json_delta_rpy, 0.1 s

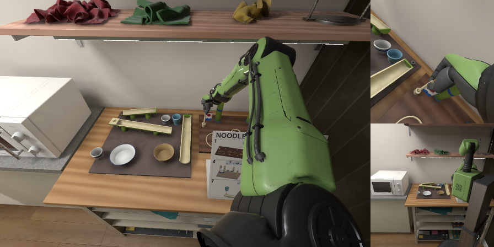R 547 -564 135, 5 -1 -100, 89 -45 4, 0, tips 15 35 124, 16 54 126, 6 44 70, -10 41 62. Base. Head -40 45. Camera 113 -53 695, 54 -45 -70, -64 -77 0

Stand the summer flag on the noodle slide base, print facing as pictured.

{"arm": {"rotation": {"roll": -0.1, "pitch": 0.2, "yaw": -0.1}, "grip": 0.01}}
